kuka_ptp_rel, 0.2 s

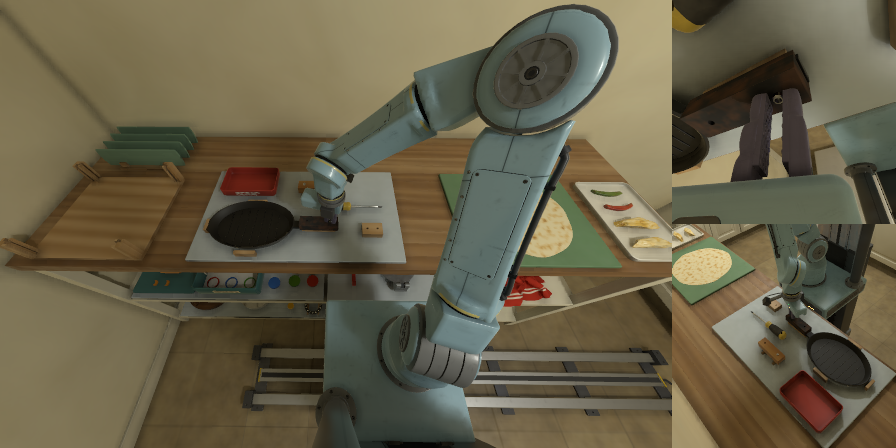R joints 15 27 60 128 -49 51 -108, 374 200 72, 0 0 -100, -28 -96 0, 10. Torso joints 475. Camera 11 185 590, 55 1 -83, 1 -100 0

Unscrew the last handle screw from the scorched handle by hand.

PTP_REL {A1 0.81, A2 -0.17, A3 0.46, A4 0.33, A5 0.38, A6 -0.56, A7 -0.98}
GRIP(17.5)
